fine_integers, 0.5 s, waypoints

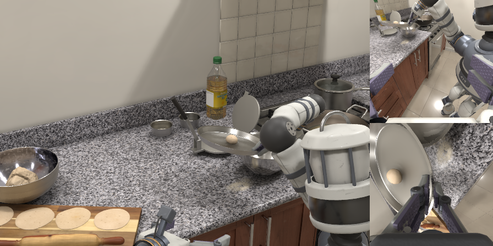R 273 -511 167, 64 -9 -77, -64 48 -59, 6. L 326 106 288, -34 -89 -30, -94 35 2, 120. Camera 135 889 914, 24 -87 -43, -96 -26 -1
27305,-51096,16721,-12502,22018,-5647,598,32574,10646,28838,11262,-16030,7984,11998

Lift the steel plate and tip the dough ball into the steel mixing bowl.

27781,-52380,18155,-8612,20799,-4493,19,32585,10658,28811,11263,-16028,7978,12000
